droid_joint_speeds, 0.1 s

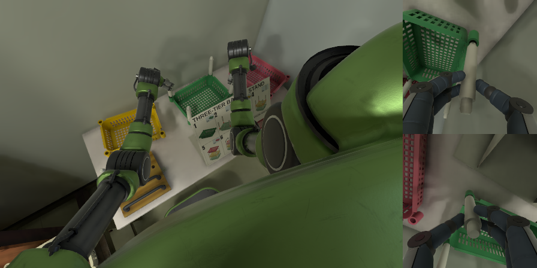R joints 29 17 97 -16 -79 -156, 532 -502 187, -2 3 -100, -57 82 4, 11, tips 0 -14 143, 12 14 145, -12 14 146. L joints -33 38 56 -20 -49 -107, 689 -203 183, 16 -51 -84, 94 34 -3, 13, tips 0 15 144, 12 -15 146, -12 -15 146. Torso joints 642. Base. Camera 86 -34 905, 35 -22 -91, -52 -85 0

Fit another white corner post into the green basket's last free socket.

[0.00, -0.03, -0.13, -0.01, 0.15, 0.04, 1.00, 0.000, 0.000, 0.000, 0.000, 0.000, 0.000, 0.000, 0.000, 0.000, 0.01, 0.06, -0.26, -0.05, 0.18, 0.07, 1.00, 0.000, 0.000, 0.000, 0.000, 0.000, 0.000, 0.000, 0.000, 0.000, 0.000, 0.000, 0.000, 0.00]
